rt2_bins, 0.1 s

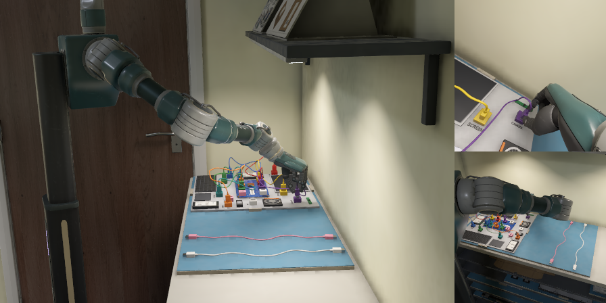R 611 -273 65, 12 5 -99, 92 -38 9, 3, tips 15 35 124, 15 61 125, 7 45 63, -10 43 56, -22 42 51. Camera -222 -1780 593, 36 91 -23, 93 -37 -3

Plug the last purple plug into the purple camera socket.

0 128 128 128 128 128 128 255 129 131 126 129 125 126 128 128 128 128 128 128 128 128 128
